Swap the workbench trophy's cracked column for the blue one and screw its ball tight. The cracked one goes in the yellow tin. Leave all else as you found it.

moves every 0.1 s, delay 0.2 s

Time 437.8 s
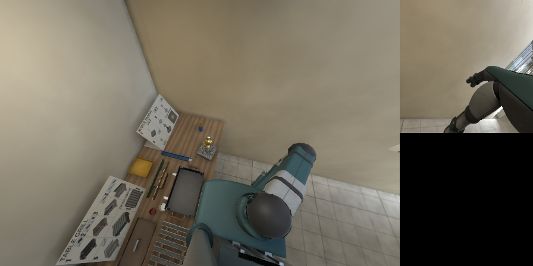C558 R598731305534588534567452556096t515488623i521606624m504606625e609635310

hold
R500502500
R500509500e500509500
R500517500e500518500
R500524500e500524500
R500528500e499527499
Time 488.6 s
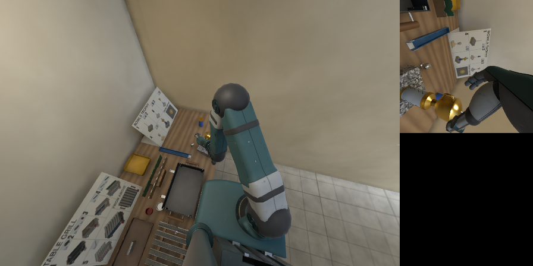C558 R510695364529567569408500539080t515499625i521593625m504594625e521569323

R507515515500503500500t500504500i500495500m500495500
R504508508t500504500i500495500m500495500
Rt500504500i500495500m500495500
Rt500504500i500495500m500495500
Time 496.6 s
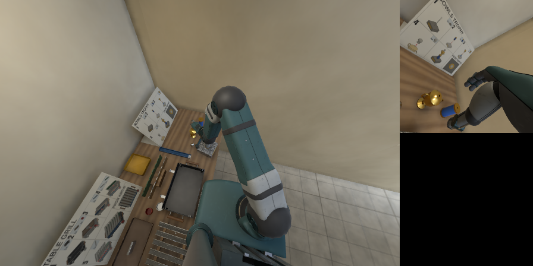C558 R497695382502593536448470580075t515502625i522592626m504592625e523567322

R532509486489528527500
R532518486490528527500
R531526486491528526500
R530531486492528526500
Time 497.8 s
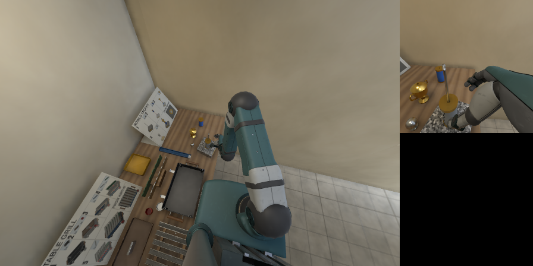C558 R523713368447578532552500585075t515502625i522592626m504592625e537586335

hold
hold
R496506502500499500500t500502500i500496500m500495500
R491513505500498500500
R486521508500497500500m500495500
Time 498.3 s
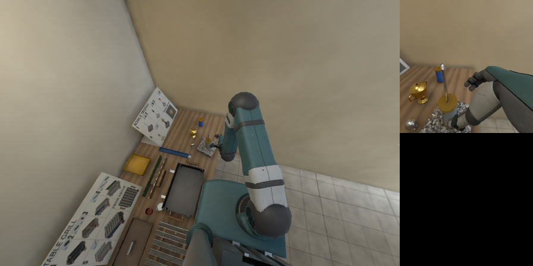C558 R523714368447579532552500586074t515502625i522591626m504591625e537587335

R483524509500496500500t500502500i500496500m500495500
R485522508500496500500t500502500i500496500m500495500
R488517506i500496500m500495500
R494510503t500503500i500496500m500495500
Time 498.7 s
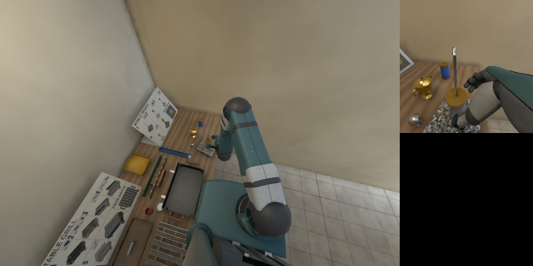C558 R517723371446579529547500588066t516504625i521586626m504584625e533596336

R498504501i500496500m500495500
Ri500496500m500495500
Rt500503500i500495500m500495500
Ri500495500m500495500
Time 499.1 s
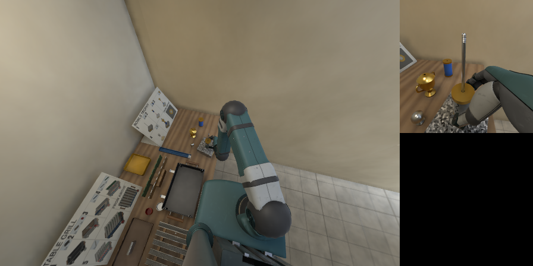C558 R515726372445579529547500588058t516507625i521581626m504579625e531599337

Rt500503500i500495500m500495500
Rt500503500i500494500m500495500
Rt500503500i500494500m500495500
Rt500504500i500494500m500495500
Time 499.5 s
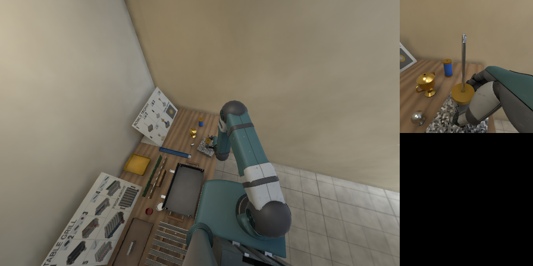C558 R515726372445579529547500588049t516509625i521575626m504573625e531598337

Rt500505500i500494500m499500500
Rt500505500i500494500m500501500
Rt500506500i500499500
Rt500506500
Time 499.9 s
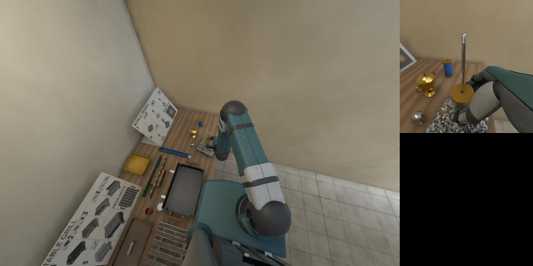C558 R515726372445579529547500588041t516514625i521570626m504571626e531598337

Rt499507500
Rt500507498i499492498m500497499
Rt501517496i499485496m500494498
Rt502527493i499478494m500490497
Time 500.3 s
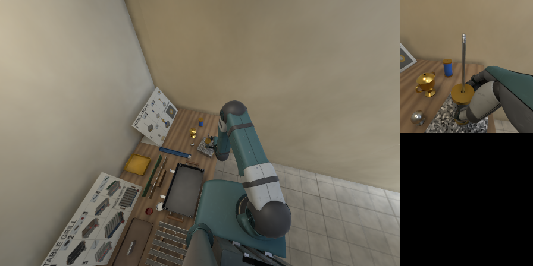C558 R515726372445579529547500588037t515519625i521570626m504571625e531598337

Rt503529492i499478493m500490497
Rt503530491i499477492m500490497
R500498499t503531491
R500492499i499477492
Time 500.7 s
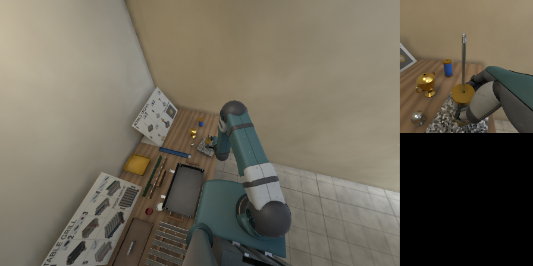C558 R515726372445579529547500588034t515520624i521568626m504569625e531598337

R500482499t503532490i499476492m501489497
R500467499
R500455500
R500447500m500489496
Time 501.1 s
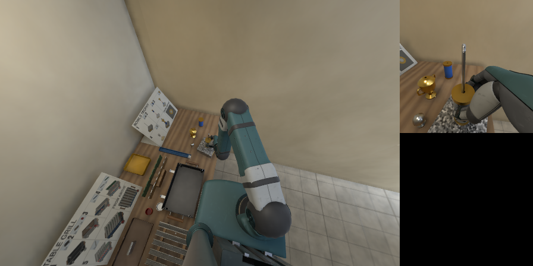C558 R515719372445579529547500588033t515520624i523568626m504569625e532591335

R500443499
R500441499
R499441499
R499441499
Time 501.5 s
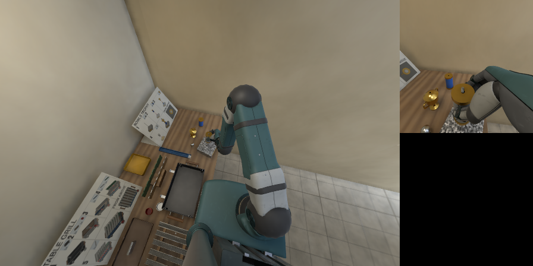C558 R515696372445579529547500588033t515520624i523567626m504569625e534569326

R498442499500499500500
R485448494500496500500
R469457488500492500500
R453473482500488500500t505533490
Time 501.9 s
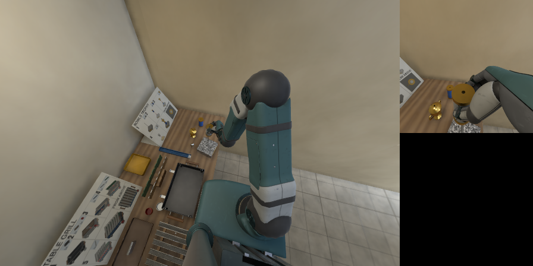C558 R513673372445579528545500589033t515520624i523567626m504569625e536548309

R443487479500485500500
R438496476500484500500
R436497475500484500500
R435499475500484501500
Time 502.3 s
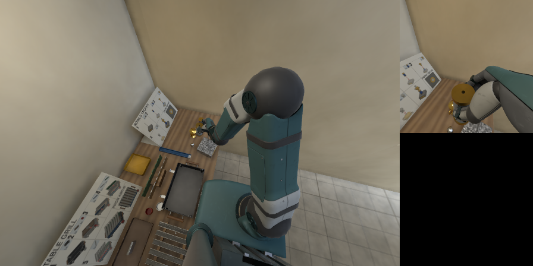C558 R493665363441579517528500596033t515520624i523567626m504569625e529543299

R434501476500485501500
R434507477499485501500
R434512479499486500500
R435518481500486500500
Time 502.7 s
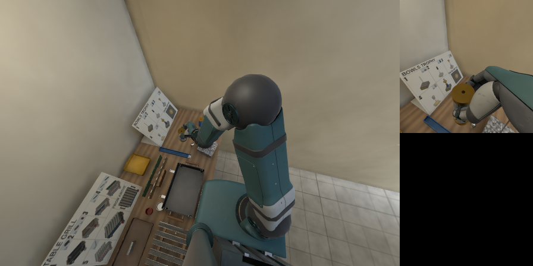C558 R467666353439579504506500600033t515520624i523567626m504569625e519545296

R437523483500487501500
R439529485500489501500
R441533488500490501500
R443537490500491501500
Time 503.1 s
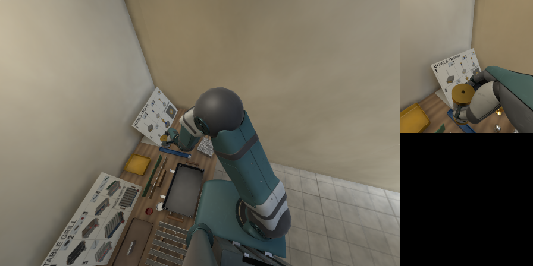C558 R442675346439579493489500599033t515520624i523567626m504569625e504554298

R445539491500492501500
R446541492500493500500
R447542492500493500500
R447542493501493501500
